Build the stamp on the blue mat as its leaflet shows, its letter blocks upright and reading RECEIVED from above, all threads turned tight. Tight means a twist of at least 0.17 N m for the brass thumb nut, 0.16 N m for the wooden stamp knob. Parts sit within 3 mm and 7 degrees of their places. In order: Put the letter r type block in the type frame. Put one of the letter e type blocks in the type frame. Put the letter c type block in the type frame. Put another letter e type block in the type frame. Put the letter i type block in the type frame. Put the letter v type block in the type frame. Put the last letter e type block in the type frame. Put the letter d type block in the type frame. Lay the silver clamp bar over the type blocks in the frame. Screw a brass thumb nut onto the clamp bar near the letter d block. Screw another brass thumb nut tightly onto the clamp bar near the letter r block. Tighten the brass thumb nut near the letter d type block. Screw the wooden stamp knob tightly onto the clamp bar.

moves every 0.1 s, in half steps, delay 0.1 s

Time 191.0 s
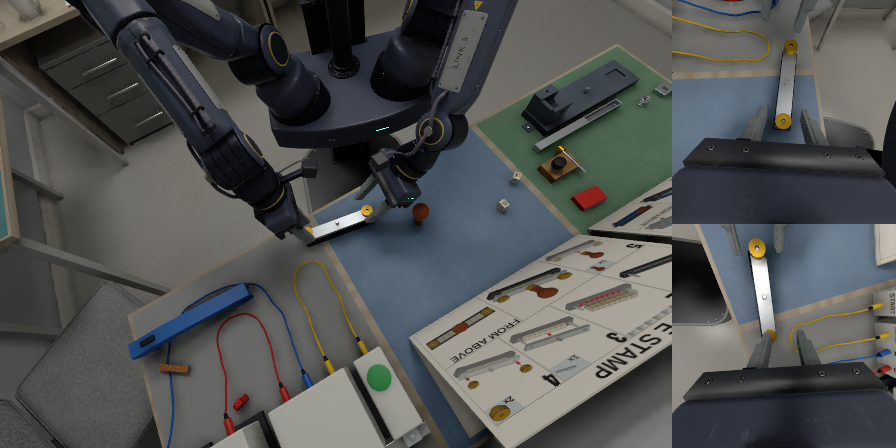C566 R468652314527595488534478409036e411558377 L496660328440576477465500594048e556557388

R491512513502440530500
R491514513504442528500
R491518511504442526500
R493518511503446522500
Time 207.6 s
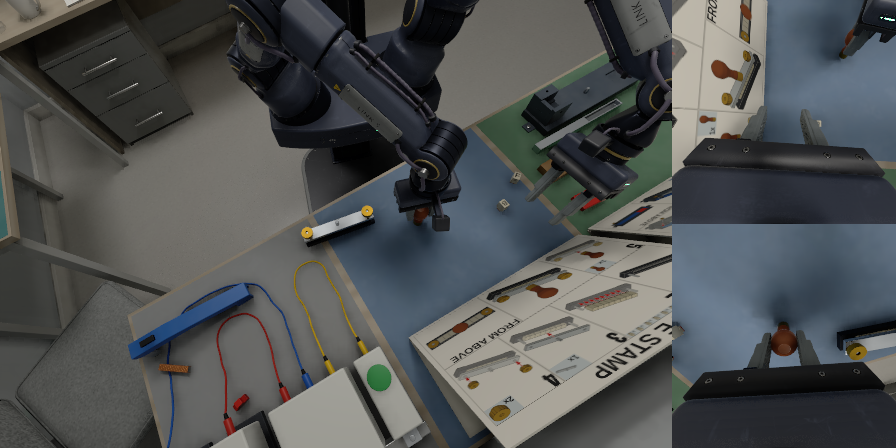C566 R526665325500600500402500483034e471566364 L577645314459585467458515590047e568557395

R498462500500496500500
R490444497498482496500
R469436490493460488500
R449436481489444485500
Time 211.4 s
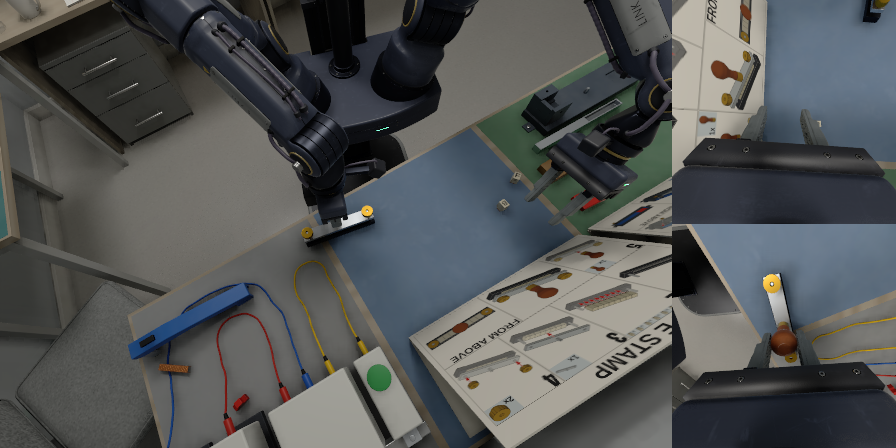C566 R482654323499600498517498402034e431557369 L577645314459585467458515590047e568557395

R498502502
R498502500
R498502500
R498502502
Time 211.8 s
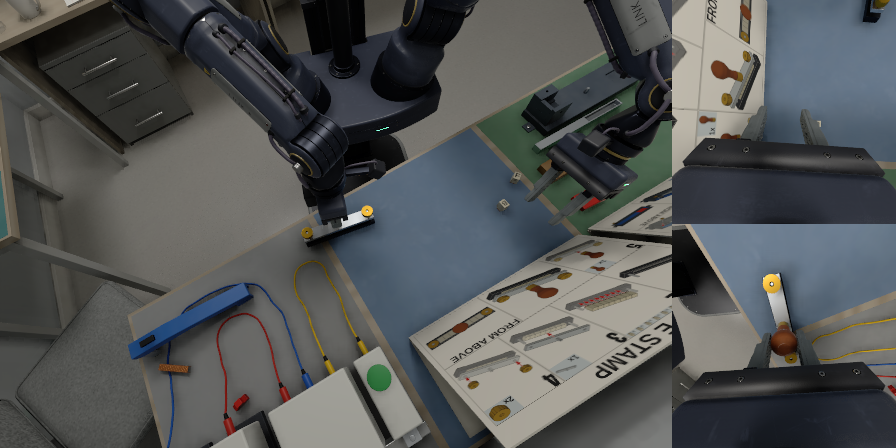C566 R482655323499600498517498402034e431557369 L577645314459585467458515590047e568557395

R498502502
hold
hold
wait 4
R500498502500504500500
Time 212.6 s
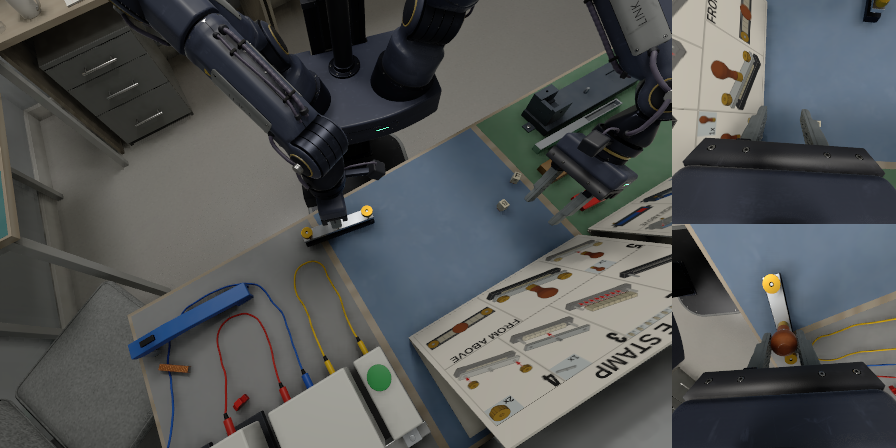C566 R482655323499600498517498402034e431557369 L577645314459585467458515590047e568557395

R500500502500520500500
R500502502500544500500
R498502502500574500500
R498502502500596500500
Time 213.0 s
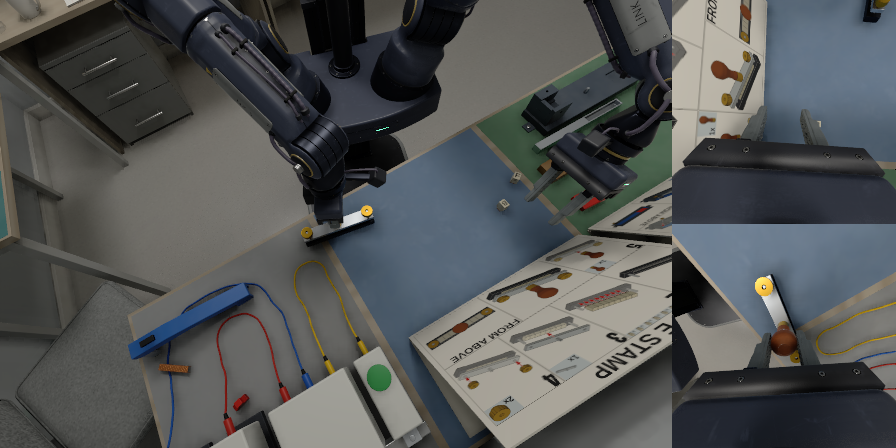C566 R481655323498600498494498400034e432557369 L576644314459585467458515590047e568557395

R498502502500606500500
R500502502500608500500
R500502504500608500500
R500502504500606500500
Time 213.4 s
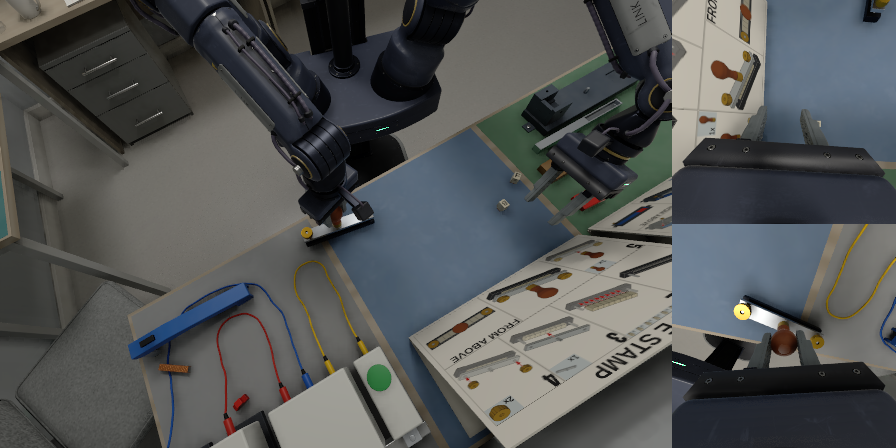C566 R481656323497600500419498441034e438555371 L577645314459585467458515590047e568557395

R500502504500582500500
R500502504500554500500
R500502504500540500500
R500502504500536500500
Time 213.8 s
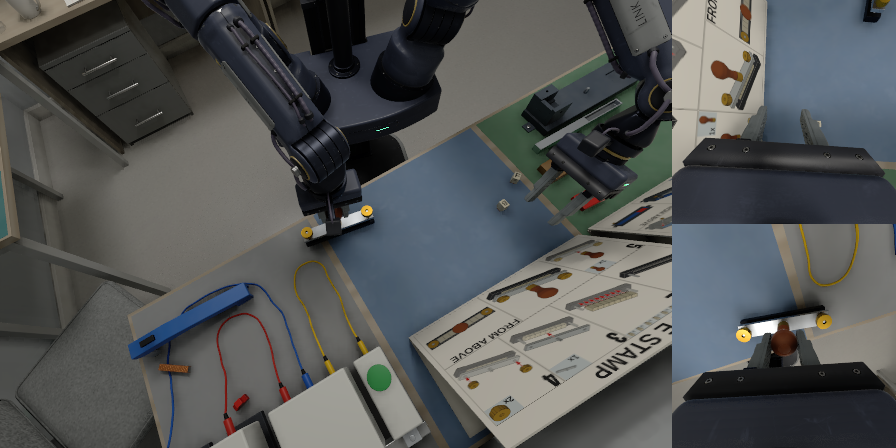C566 R481656323498600501402498481034e440554373 L577645314459585467458515590047e568557395

R500502504500536500500
R500502504500542500500
R500502504500566500500
R502502504500594500500
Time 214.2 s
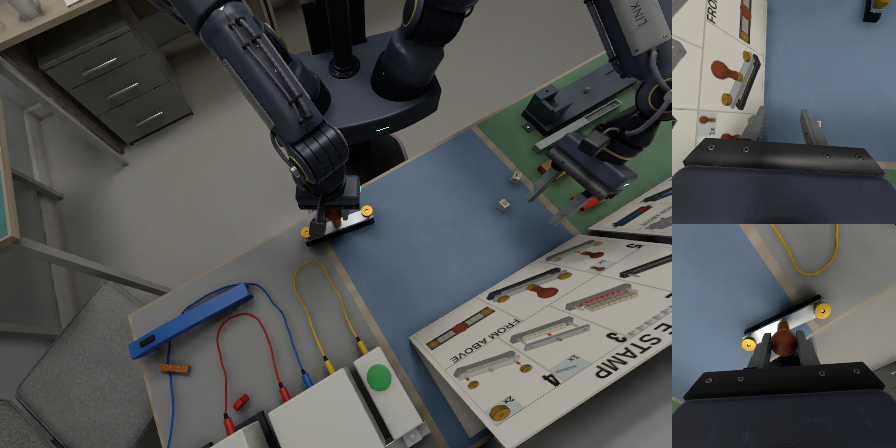C566 R481656323498600502401498511034e441554373 L577645314459585467458515590047e568557395

R502502504500608500500
R502502504500608500500
R502502504500610500500
R502502504500608500500
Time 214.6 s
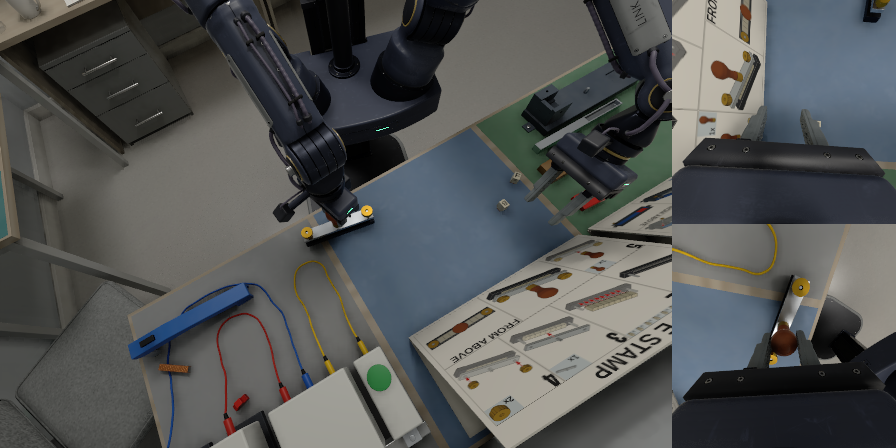C566 R481656323500600502438498578034e446553376 L576645314459585467458515590047e568557395

R504502504500610500500
R504502502500610500500
R504500502500610500500
R502500502498602500500
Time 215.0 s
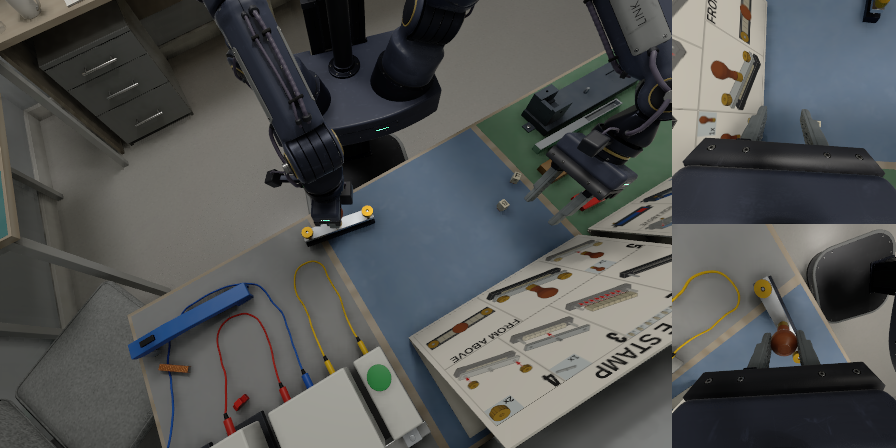C566 R482656323502600502515498599034e451552379 L576645314459585467458515590047e568557395

R502500502498564500500
hold
hold
hold
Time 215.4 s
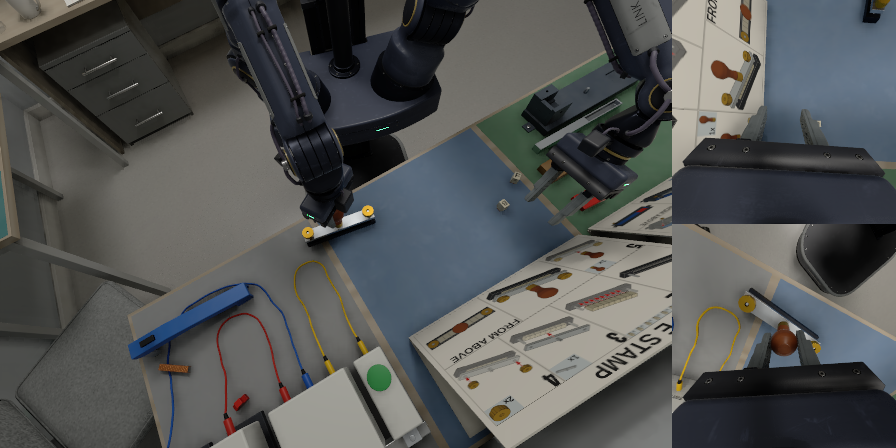C566 R482656323502600501551498586034e455551381 L577645314459585467458515590047e568557395

R500500502498500500510
R500500502500500500509
hold
hold
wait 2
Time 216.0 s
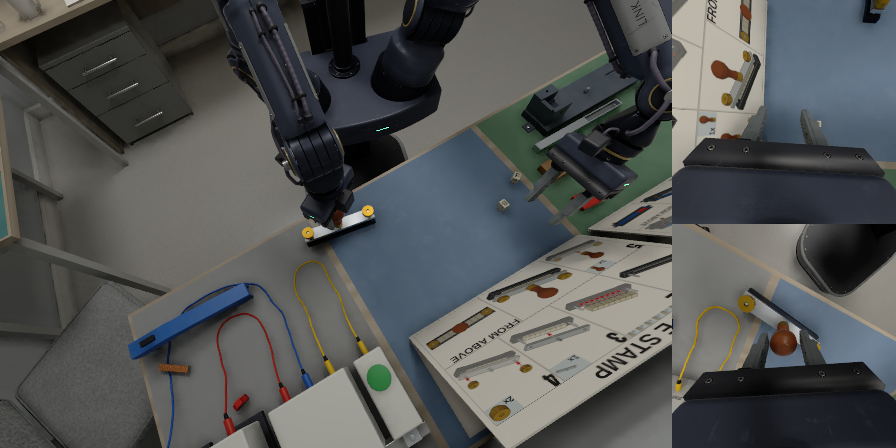C566 R482656323502600501551498586043e456551381 L577645314459585467458515590047e568557395

R496498500498488500500
R496498500496466502500
R496498502498438504500
R498498502500410502500
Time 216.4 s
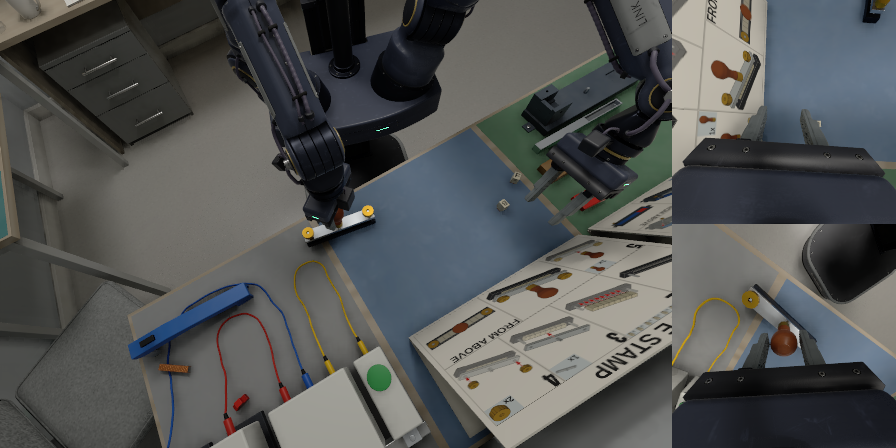C566 R482656323501600500535500594043e455551381 L577645314459585467458515590047e568557395

R498498500500392500500
R498500500498386500500
R498500502500386500500
R500498502500390500500
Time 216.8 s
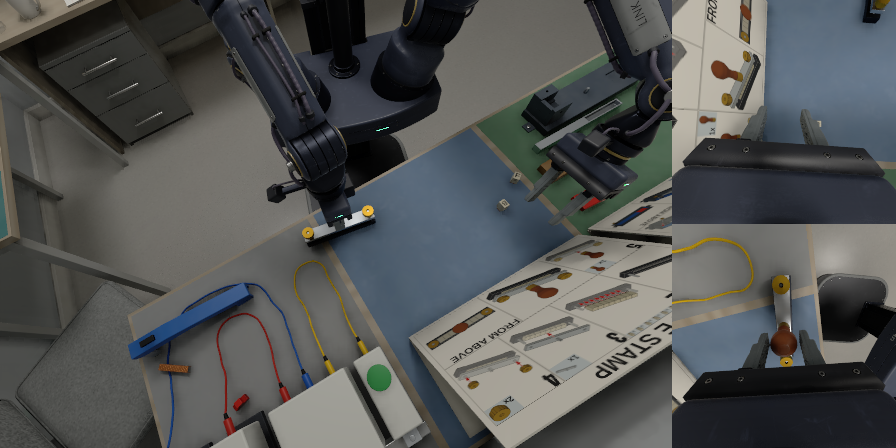C566 R482656323500600500457500590043e449552378 L577645314459585467458515590047e568557395

R500498502500388500500
R498500502500388500500
R498500502500390500500
R498498502500388500500
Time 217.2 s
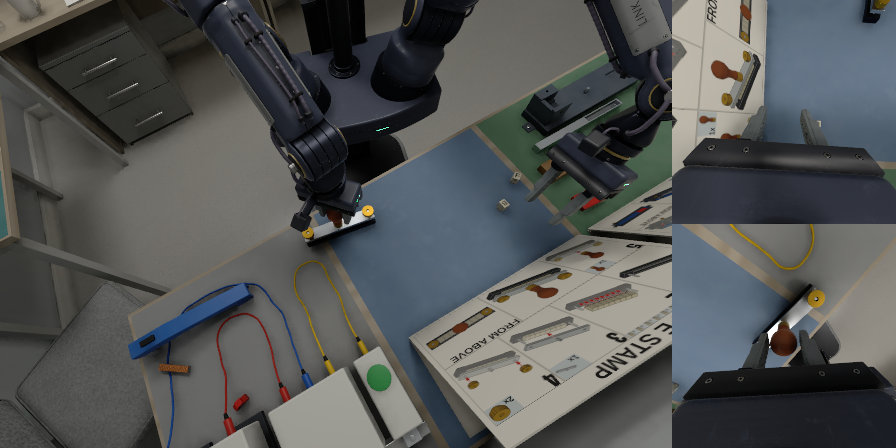C566 R482656323500600500404500528043e443553375 L577645314459585467458515590047e568557395

R498498502500390500500
R498498500500388500500
R500500500500386500500
R500500502500388500500
